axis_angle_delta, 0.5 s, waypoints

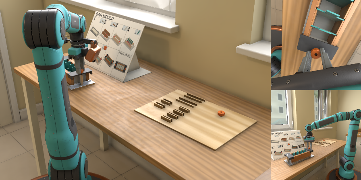R 282 402 872, 0 0 -100, 77 64 0, 26. Camera -245 -1209 1561, 41 80 -43, 88 -47 -3

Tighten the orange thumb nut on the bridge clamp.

position: 0.0 0.0 0.0; rotation: 0.00 0.00 -1.00 28.4; gripper: 0.0
